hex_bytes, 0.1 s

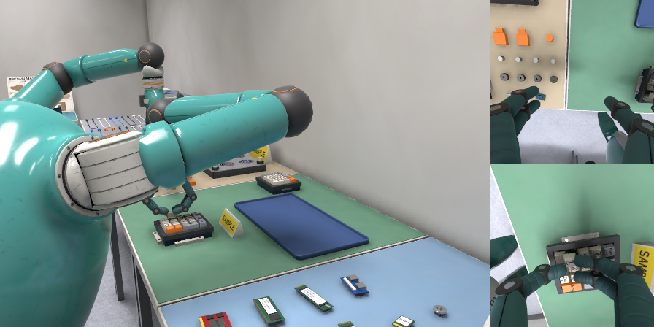R -183 370 934, 1 100 -1, 95 0 31, 8, tips 0 -16 130, 12 11 131, -12 9 130. L -255 246 1188, 1 100 0, 40 0 -92, 97, tips 0 58 145, 12 -57 146, -12 -57 147. Base. Camera 417, -1 26 97, 100 3 0

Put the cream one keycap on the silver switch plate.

80480482180880980FFFF800800800800800800800800800800800800800800800396800800800800800800800800800800800800
